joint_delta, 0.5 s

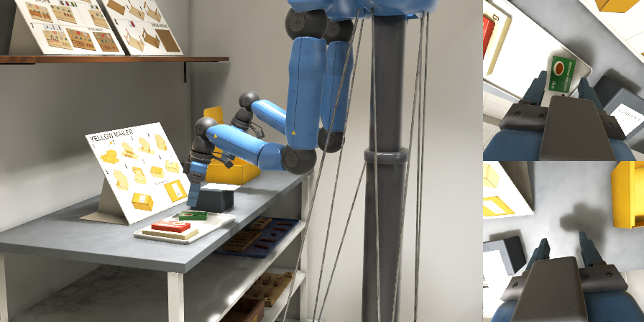R joints 2 -4 123 1 -97 -2, 470 -225 136, 37 0 -93, 0 -100 0, 60. L joints -13 -3 111 -6 -97 31, 446 154 63, 20 7 -98, 33 -94 0, 64. Torso joints 782. Base. Camera -309 1857 492, 33 -93 -16, -94 -33 0

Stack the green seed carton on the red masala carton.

L503488442500573500500 B500500500
